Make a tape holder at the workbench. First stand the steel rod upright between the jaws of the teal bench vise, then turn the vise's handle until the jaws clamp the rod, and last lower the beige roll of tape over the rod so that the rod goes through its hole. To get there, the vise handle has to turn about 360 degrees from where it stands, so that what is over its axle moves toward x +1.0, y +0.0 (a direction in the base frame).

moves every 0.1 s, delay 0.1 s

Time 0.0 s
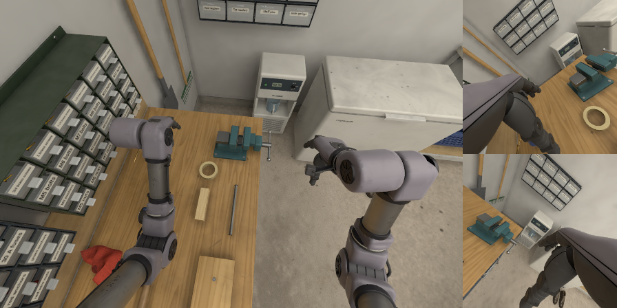C563 R558624308500600500511500599096t515488623i526605624m505606625r484606622l460602603e580638238 L445642337500600500489500401096t515512623i526395624m505394625r484394622l460398603e448643251

hold
Rt507504501i500503499m500501500
Rt537527501i501509496m500509499r500504499
Rt558557487i503525486m500522495r499514495l499505497
Rt551582467i504532477m500539482r497528485l498510493
Rt511588453i504530475m500536479r497531480l496517486
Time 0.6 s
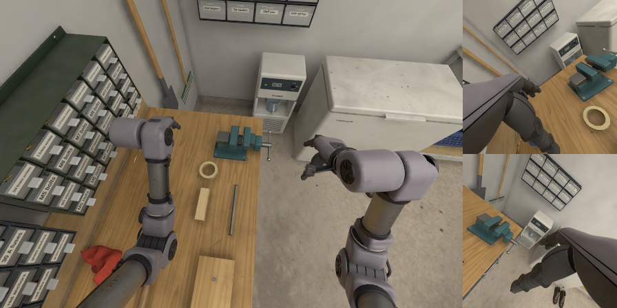C563 R558624307500600500511500599089t551511624i527614621m505616624r483611620l460603603e580638238 L445642337500600500489500401096t515512623i526395624m505394625r484394622l460398603e448643251

Rt486563463i502516485l496517484
Ri501505495m500508493r499509492l498507493
Rt487510496i500502498m500499501l499502497
Rt494498506i499491508m500475517r501487510
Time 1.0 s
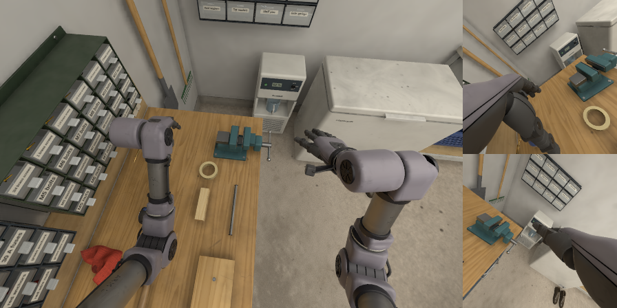C563 R558624308500600500511500599032t564599577i530641600m505652604r480642601l456620588e580638238 L445642337500600500489500401096t515512623i526395624m505394625r484394622l460398603e448643251

Rt491489513i498481515m500418516r506444520l506475514
Rt484483516i498479516m500394476r509404494l514434507
Rt478482512i498484511m500418445r507413452l516420473
Rt482487506i499491505m500467448r503452443l510446450
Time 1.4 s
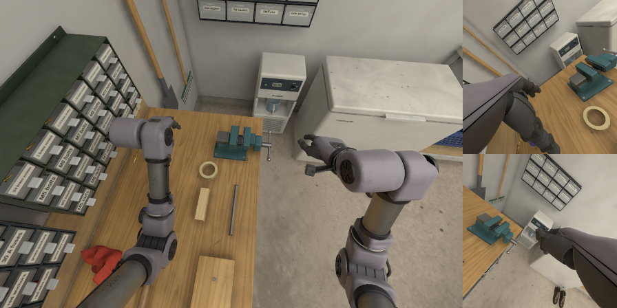C563 R558624307500600500511500599000t551592588i528625614m505572620r486585620l463590605e580638238 L445642337500600500489500401096t515512623i526395624m505394625r484394622l460398603e448643251

Ri499490505r500490461
Rt497496501i499493503m500500493
Rt498499500m500501495r500501494l500500496
Rt499499501 Lm500502500
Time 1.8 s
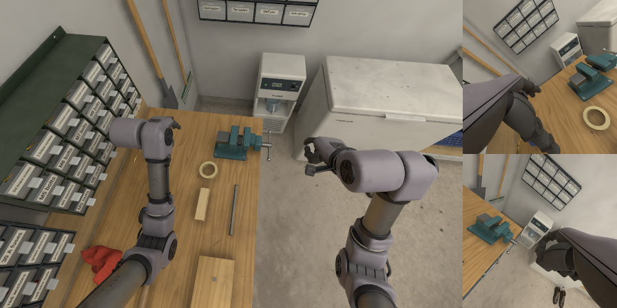C563 R558624307500600500511500599000t534579594i527612621m505539568r489537561l473536556e580638238 L445642337500600500489500401096t515512623i526395624m505394625r484394622l460398603e448643251

Rt499500500l500500499 Lm500519499r501511501l500502501
Lm500544485r504542494l505524507
Li500501500m500555462r505563467l511553495
Lm500542456r504551447l512561467
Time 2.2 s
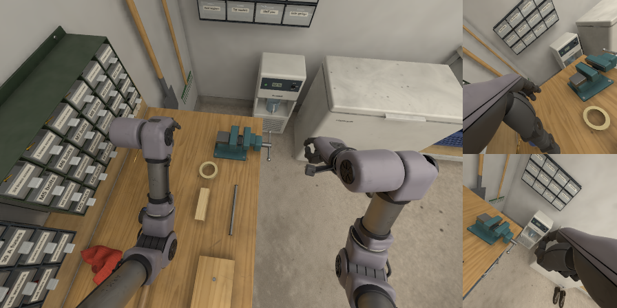C563 R558624308500600500511500599000t533578594i526610621m505540564r489538559l473536554e580638238 L445642337500600500489500401092t515512623i526395624m505415623r485409623l462404606e448643251

Lm500519468r501523457l507539453
Lr500504478l502511465
Lm500501494r500501493l499498485
Lm500500495r500500495l500499494
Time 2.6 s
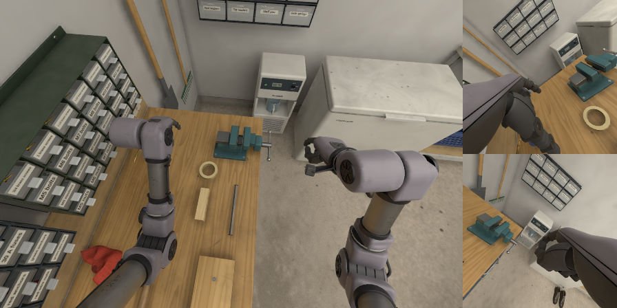C563 R558624308500600500511500599000t533578594i526610621m505540564r489538559l473536554e580638238 L445642337500600500489500401071t515512623i526396624m505457579r489460572l473463566e448643251

hold
R498501500500500501500
R495501501501499503500 Lr500500499
R491502501502498505500
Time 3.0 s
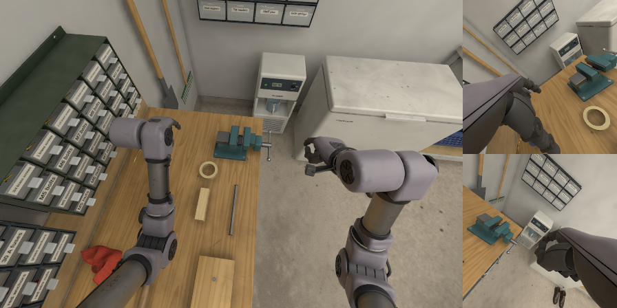C563 R558624308499600500511500599000t533578594i526610621m505540564r489538559l473536554e580638238 L445642337500600500489500401071t515512623i526396624m505457574r489460567l473462560e448643251

R487502501502498507500
R483503501502497510500
R480503501503497512500
R478503500503497515500
